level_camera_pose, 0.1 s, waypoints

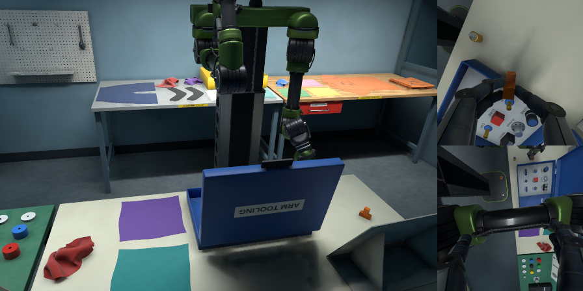R 6 196 1315, 0 100 0, 21 0 -98, 126, tips 0 -75 146, 12 74 147, -12 74 147. L 374 746 1190, -2 100 3, 66 3 -75, 13, tips 0 14 145, 12 -16 146, -12 -16 146. Base. Camera 864, 1 44 90, 100 -3 0
R502549579500600500521500402126t500500500i500500500m500500500 L593686547498600503566503425013t500500500i500500500m500500500 B500500500

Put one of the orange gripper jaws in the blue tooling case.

R501549579500600500521500402126 L585686549497600504551504414000t500489496i500510497m500510497 B500499500
